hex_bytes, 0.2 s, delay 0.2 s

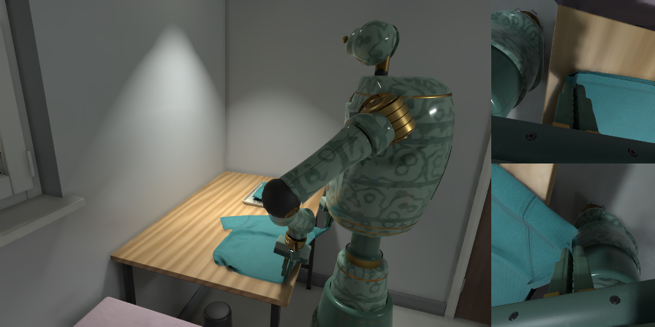R 366 642 1201, -16 99 6, 97 14 21, 4. L 147 664 894, -17 98 7, -92 -18 35, 3. Base. Camera 704, 0 30 95, 100 -2 0

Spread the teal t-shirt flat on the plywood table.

8167EA7CF7FF80280FF188008057F8800800800FEF800800800
